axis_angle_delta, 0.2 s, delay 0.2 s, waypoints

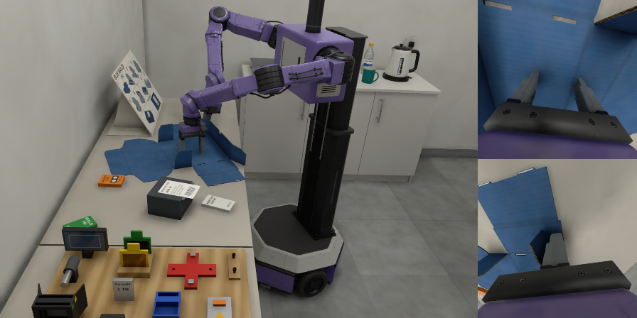R 447 -147 28, 21 1 -98, -98 -6 -21, 0. L 559 49 15, 0 0 -100, 100 5 0, 69. Base. Camera 956 1497 793, -34 -81 -47, -93 36 6

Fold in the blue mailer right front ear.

right position: 3.1 2.3 -0.1; rotation: 0.09 1.00 0.00 4.6; gripper: 0.0
left position: -0.1 0.0 -1.1; rotation: -0.35 0.81 -0.47 0.6; gripper: 7.0
base: 0.0 0.0 0.0
